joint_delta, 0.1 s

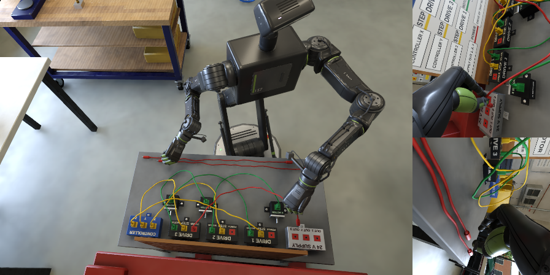R joints -40 12 35 141 -15 -72 -10, 184 -529 43, -26 -72 -64, 94 -33 -1, 11, tips 15 28 124, 15 65 126, 6 43 74, -10 40 66, -22 39 59. L joints 92 10 -94 74 76 -50 -2, 586 -80 160, 29 13 -95, -40 92 1, 0, tips 15 -39 125, 17 -53 126, 6 -45 63, -10 -42 56, -22 -42 51. Torso joints 454. Base. Camera 718 -380 1137, -47 6 -88, 26 96 -8

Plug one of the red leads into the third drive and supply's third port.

R501500500498500501500500t500500500i500500500m500501500r500500500l500500500 L527527481591401445683500t502479491i504521491m500500500r499500500l500500500 T501 B500500500
